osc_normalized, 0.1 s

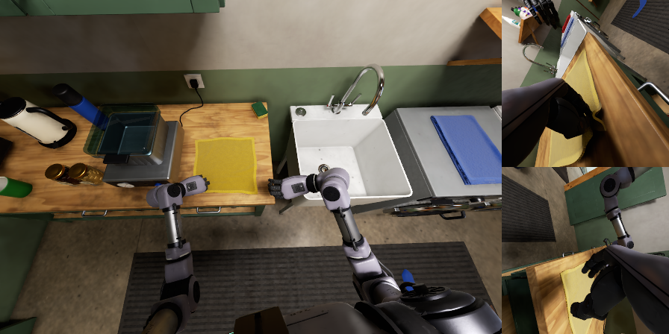R 376 -178 1031, 54 21 -82, -28 96 6, 58, tips 15 11 124, 24 83 125, 5 83 125, -14 83 121, -36 83 109. L 491 161 921, 41 -3 -91, 1 100 -3, 0, tips 15 -44 122, 21 -57 126, 5 -57 126, -11 -52 122, -29 -52 110. Base. Camera 216 -14 1712, 37 -9 -92, -24 -97 0

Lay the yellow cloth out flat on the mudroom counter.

[0.000, 0.000, 0.000, 0.000, 0.000, 0.000, -0.20, 0.000, 0.000, 0.000, 0.000, 0.000, 0.000, 0.000, 0.000, 0.000, 0.000, 0.000, 0.000, 0.000, 0.000, 0.000, 0.000, 0.000, 0.000, 0.000, 0.000, 0.000, -0.06, 0.000, 0.092, 0.007, 0.004, -0.063, -0.001, 0.000, -0.045, -0.002, -0.006, -0.051, -0.006, -0.006, -0.027, -0.005, 0.000, 0.000, 0.000]
